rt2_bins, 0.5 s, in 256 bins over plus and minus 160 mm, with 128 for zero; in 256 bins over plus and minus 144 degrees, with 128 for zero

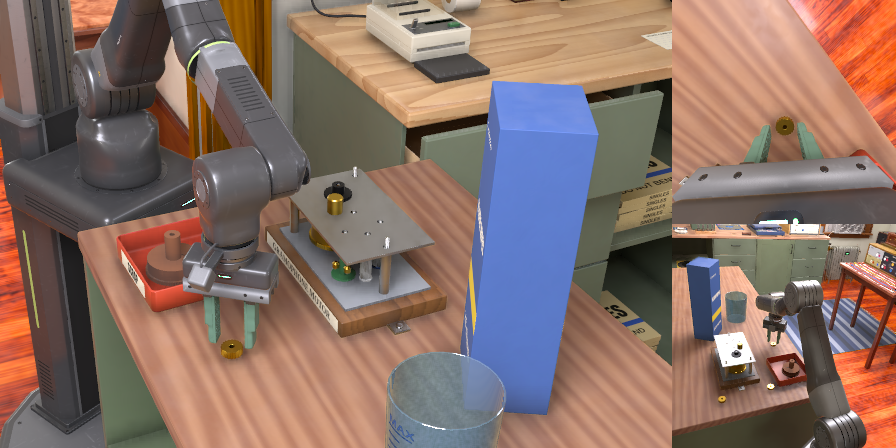R 622 -296 34, 0 0 -100, -89 -45 0, 37. Base. Camera 1363 -1047 850, -52 68 -52, 78 63 3

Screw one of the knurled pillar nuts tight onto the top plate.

0 128 128 115 128 128 128 169 128 128 128
